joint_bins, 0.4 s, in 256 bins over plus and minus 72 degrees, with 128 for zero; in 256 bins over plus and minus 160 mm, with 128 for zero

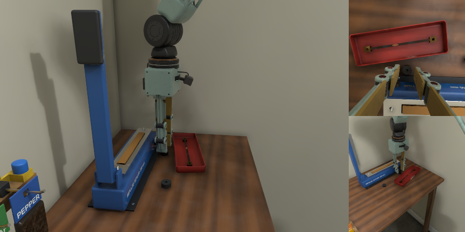R joints 22 53 90 0 36 -16, 832 -319 48, 0 0 -100, 10 99 0, 40. Torso joints 160. Camera 692 451 400, 13 -94 -32, -99 -14 1

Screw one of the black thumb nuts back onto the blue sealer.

128 130 128 128 126 128 58 128
